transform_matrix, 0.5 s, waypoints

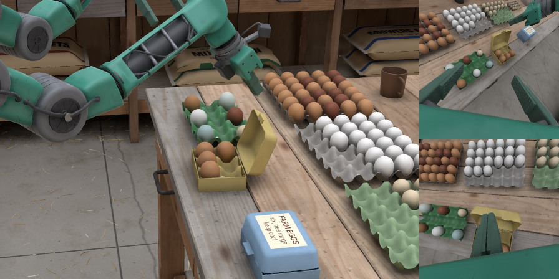R 594 110 195, 55 19 -81, 34 -94 0, 0. L 439 412 287, 42 -60 -68, -77 -63 8, 104. Camera 200 -1258 747, 18 89 -42, 98 -19 2
right matrix: 0.767 0.336 0.546 0.594 0.275 -0.942 0.194 0.110 0.580 0.002 -0.815 0.195; gripper: 0.000
left matrix: 0.478 -0.772 0.419 0.439 -0.490 -0.630 -0.602 0.412 0.729 0.082 -0.680 0.287; gripper: 0.104

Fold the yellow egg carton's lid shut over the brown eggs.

right matrix: 0.767 0.337 0.546 0.646 0.275 -0.942 0.194 0.107 0.580 0.002 -0.815 0.138
